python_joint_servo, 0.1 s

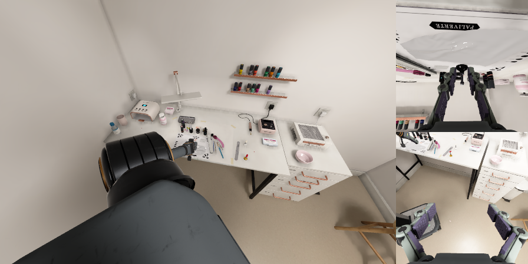R joints -4 51 91 100 -67 105, 488 -305 1018, 35 70 -62, 90 -44 0, 106. L joints -14 34 68 -14 -30 76, 397 590 795, 46 54 -71, -76 65 0, 25. Torso joints 868. Camera 96 66 1600, 37 56 -75, 83 -55 0
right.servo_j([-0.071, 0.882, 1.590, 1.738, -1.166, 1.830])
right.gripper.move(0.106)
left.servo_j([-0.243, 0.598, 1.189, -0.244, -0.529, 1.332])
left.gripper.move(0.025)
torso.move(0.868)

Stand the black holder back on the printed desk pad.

right.servo_j([-0.072, 0.883, 1.590, 1.740, -1.165, 1.829])
left.servo_j([-0.180, 0.557, 1.079, -0.297, -0.476, 1.339])
left.gripper.move(0.016)
